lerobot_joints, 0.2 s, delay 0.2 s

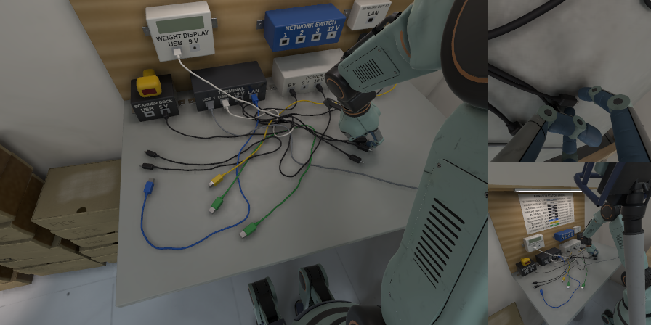R joints 16 11 115 -38 44 108, 378 -236 861, -5 -49 -87, -8 -87 49, 31, tips 0 29 102, 19 11 147, -18 10 146. Torso joints 133. Base. Head -15 56. Camera 55 192 1371, 54 -14 -83, -26 -97 0
{"j1.pos": 16.1, "j2.pos": 11.4, "j3.pos": 114.7, "j4.pos": -38.3, "j5.pos": 43.9, "j6.pos": 108.0, "grip.pos": 22, "thumb_x.pos": 0.0, "thumb_y.pos": 28.7, "thumb_z.pos": 102.3, "index_x.pos": 18.6, "index_y.pos": 11.2, "index_z.pos": 147.0, "middle_x.pos": -18.0, "middle_y.pos": 10.4, "middle_z.pos": 146.2, "t1.pos": 133.2, "forward.pos": 0.0, "left.pos": 0.0, "turn_left.pos": 0.0, "pan.pos": -14.9, "tilt.pos": 55.9}

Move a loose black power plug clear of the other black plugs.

{"j1.pos": 14.2, "j2.pos": 10.8, "j3.pos": 115.4, "j4.pos": -38.5, "j5.pos": 44.7, "j6.pos": 109.8, "grip.pos": 22, "thumb_x.pos": 0.0, "thumb_y.pos": 28.6, "thumb_z.pos": 102.0, "index_x.pos": 18.4, "index_y.pos": 11.0, "index_z.pos": 147.0, "middle_x.pos": -18.8, "middle_y.pos": 10.3, "middle_z.pos": 146.3, "t1.pos": 133.2, "forward.pos": 0.2, "left.pos": 0.0, "turn_left.pos": 0.0, "pan.pos": -14.9, "tilt.pos": 55.9}
